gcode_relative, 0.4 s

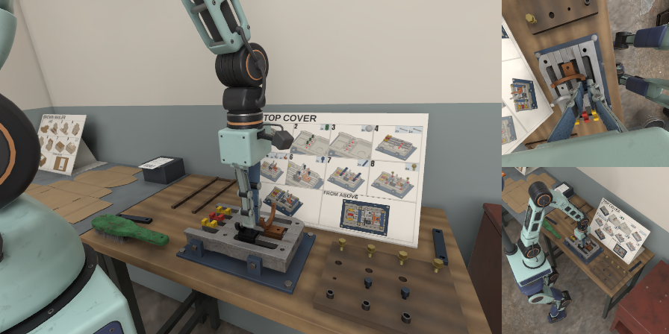R 375 0 93, -1 0 -100, -97 -26 0, 10. Base. Camera 53 -311 360, 68 64 -34, 67 -74 -6

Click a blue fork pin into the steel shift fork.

G91 G1 X-0.2 Y-0.1 Z-8.5 A0.0 B0.1 C-0.5 S0.0
